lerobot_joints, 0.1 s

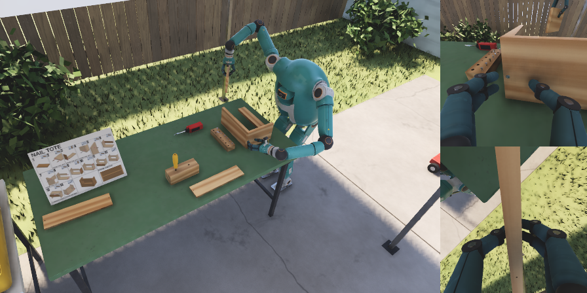R joints 72 133 -61 124 116 -73 53, 302 -473 190, -1 0 -100, 77 -64 -1, 11, tips 0 -13 145, 12 15 146, -12 15 146. L joints 47 54 -26 81 133 -62 2, 538 158 74, 12 -96 -25, -99 -12 -4, 50, tips 0 34 146, 12 -33 146, -12 -33 146. Torso joints 422. Base. Camera 1567 1191 1359, -44 -59 -68, -83 56 5
{"right_j1.pos": 72.5, "right_j2.pos": 133.0, "right_j3.pos": -60.9, "right_j4.pos": 123.9, "right_j5.pos": 116.2, "right_j6.pos": -72.7, "right_j7.pos": 52.5, "right_grip.pos": 9, "right_thumb_x.pos": 0.0, "right_thumb_y.pos": -13.2, "right_thumb_z.pos": 145.1, "right_index_x.pos": 11.5, "right_index_y.pos": 14.8, "right_index_z.pos": 145.7, "right_middle_x.pos": -11.5, "right_middle_y.pos": 15.0, "right_middle_z.pos": 145.6, "left_j1.pos": 46.9, "left_j2.pos": 54.3, "left_j3.pos": -25.7, "left_j4.pos": 81.1, "left_j5.pos": 132.8, "left_j6.pos": -62.2, "left_j7.pos": 2.2, "left_grip.pos": 40, "left_thumb_x.pos": 0.0, "left_thumb_y.pos": 34.3, "left_thumb_z.pos": 145.6, "left_index_x.pos": 11.5, "left_index_y.pos": -32.7, "left_index_z.pos": 146.4, "left_middle_x.pos": -11.5, "left_middle_y.pos": -32.7, "left_middle_z.pos": 146.1, "t1.pos": 421.7, "forward.pos": 0.0, "left.pos": 0.0, "turn_left.pos": 0.0}

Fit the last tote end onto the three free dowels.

{"right_j1.pos": 72.8, "right_j2.pos": 129.8, "right_j3.pos": -58.7, "right_j4.pos": 125.0, "right_j5.pos": 114.8, "right_j6.pos": -73.8, "right_j7.pos": 48.4, "right_grip.pos": 0, "right_thumb_x.pos": 0.0, "right_thumb_y.pos": 20.3, "right_thumb_z.pos": 124.8, "right_index_x.pos": 11.5, "right_index_y.pos": -17.7, "right_index_z.pos": 126.1, "right_middle_x.pos": -11.5, "right_middle_y.pos": -15.7, "right_middle_z.pos": 128.5, "left_j1.pos": 46.9, "left_j2.pos": 54.3, "left_j3.pos": -25.7, "left_j4.pos": 81.2, "left_j5.pos": 132.9, "left_j6.pos": -62.1, "left_j7.pos": 2.2, "left_grip.pos": 40, "left_thumb_x.pos": 0.0, "left_thumb_y.pos": 34.0, "left_thumb_z.pos": 145.6, "left_index_x.pos": 11.5, "left_index_y.pos": -33.6, "left_index_z.pos": 146.4, "left_middle_x.pos": -11.5, "left_middle_y.pos": -33.0, "left_middle_z.pos": 146.1, "t1.pos": 421.7, "forward.pos": -0.1, "left.pos": 0.1, "turn_left.pos": 0.0}
